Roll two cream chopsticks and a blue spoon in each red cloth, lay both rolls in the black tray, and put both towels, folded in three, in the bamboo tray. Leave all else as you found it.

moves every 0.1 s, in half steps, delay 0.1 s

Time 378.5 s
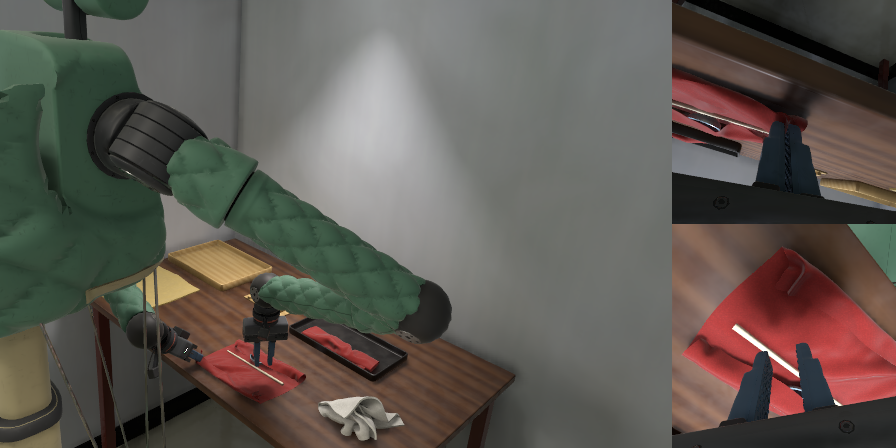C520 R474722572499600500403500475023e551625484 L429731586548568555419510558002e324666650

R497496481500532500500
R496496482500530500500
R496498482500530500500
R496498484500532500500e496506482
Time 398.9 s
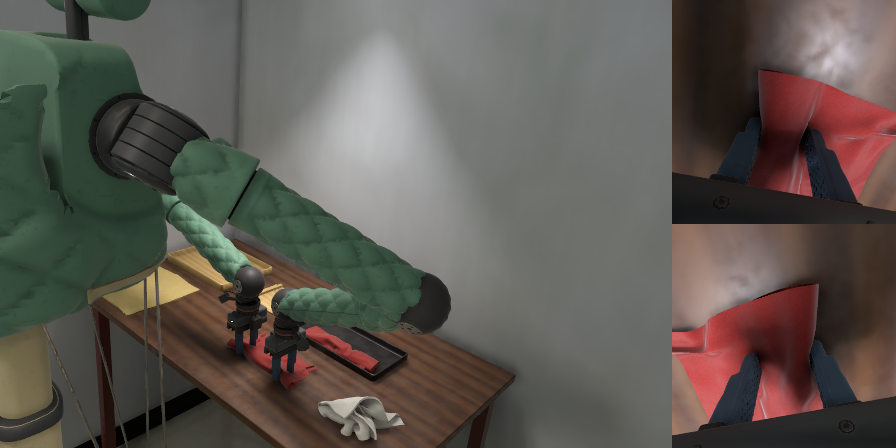C520 R487736582500600500434500425043e552624490 L457736608500600500566500575040e363635678

L498498501500500500497
R497498499500500500497
hold
R497498499500500500497 L497498499
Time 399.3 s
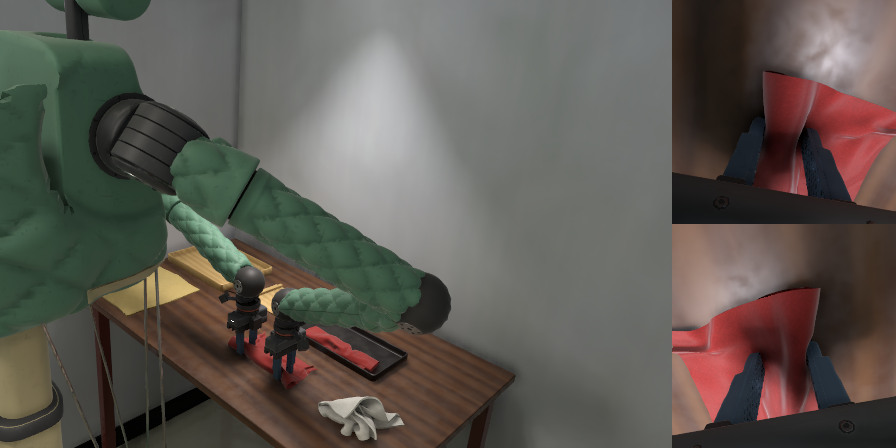C520 R487736582500600501434500425038e552624490 L457736608500600500566501575034e364635678

hold
hold
L497498499502500499503
R498498501500500500497 L497498499502500499497
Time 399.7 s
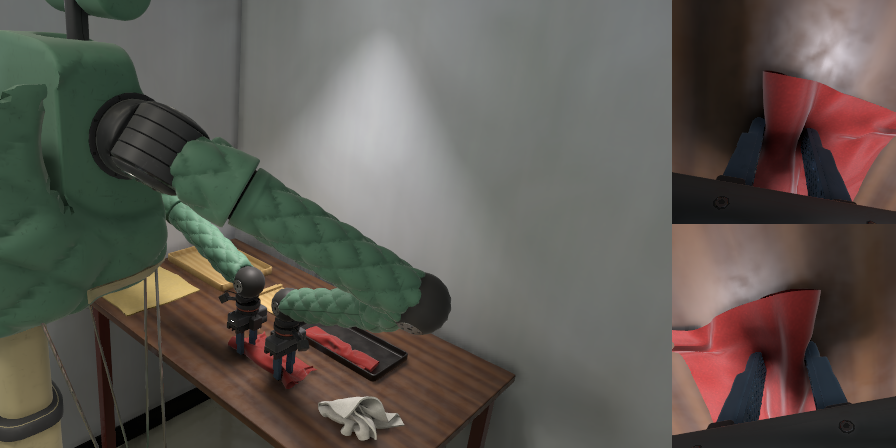C520 R487736582500600501434500425035e552624490 L457736608500600500566501575034e364635678

L497498499500500500497
R497498499499500498497 L497498499500500500497
L497498499499500498497
R497498499500500500497 L497498499499500498497
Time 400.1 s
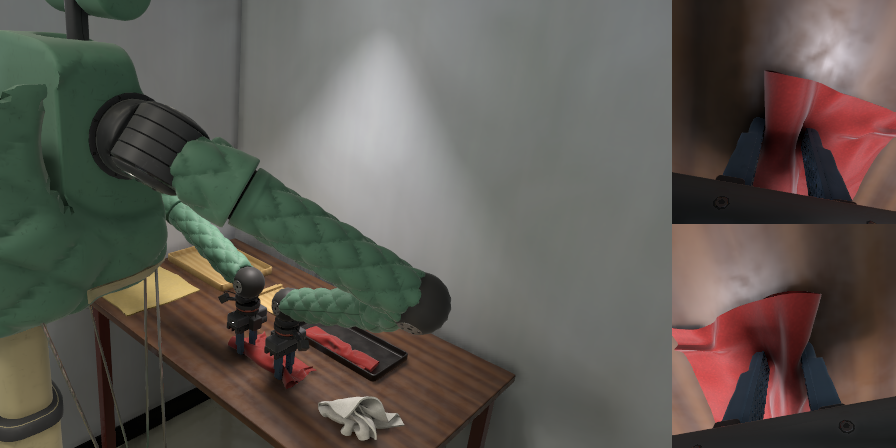C520 R487736582500600500434500425029e552624490 L457736608500600500566500575034e364635678

L498498501500500500497
R497498499500500500497 L498498501500500500497
hold
R497498499500500500497 L497498499500500500497
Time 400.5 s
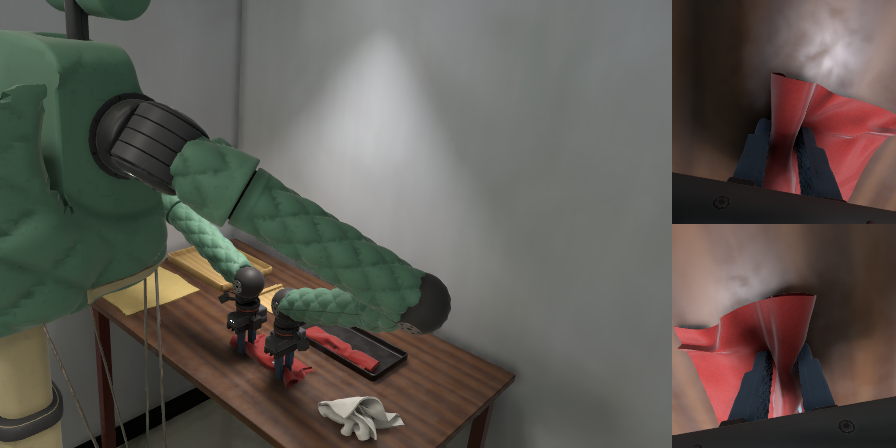C520 R487736582500600501434500425023e552624490 L457736608500600500566500575025e363635678

L497496499500500500497
R497498499500500500497
L497498499500500500497
R497498499500500500497
